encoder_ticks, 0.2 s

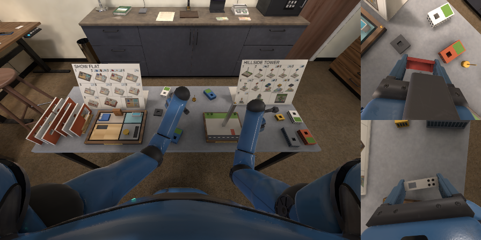R joints 19 17 100 -25 -99 -131, 524 -462 70, 12 -47 -87, -97 -24 0, 79. L joints -25 31 83 -27 -94 51, 655 54 104, 46 28 -84, 53 -85 0, 67. Torso joints 587. Base. Head 0 56. Camera 102 -1 740, 56 0 -83, 0 -100 0
2260,2238,3190,1769,920,563,79,1759,2399,2991,1741,976,2623,67,587,0,0,2048,2048,2685

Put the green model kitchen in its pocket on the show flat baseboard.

2274,2217,3290,1766,852,519,70,1818,2332,3101,1776,976,2524,57,587,0,0,2048,2048,2685
